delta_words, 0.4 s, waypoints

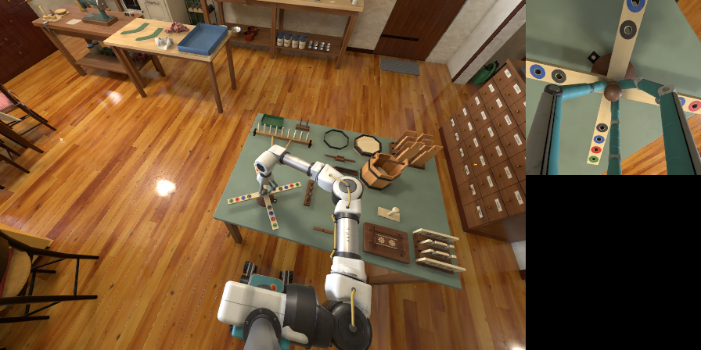R 10 1007 493, 0 100 -1, -100 0 2, 23, tips 0 -19 199, 16 6 199, -15 12 199. Base. Camera 1909, 0 86 52, 100 0 0

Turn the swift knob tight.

R up 1 near 1 cw 6 close 16t500521493i472491489m522479489 B500500500
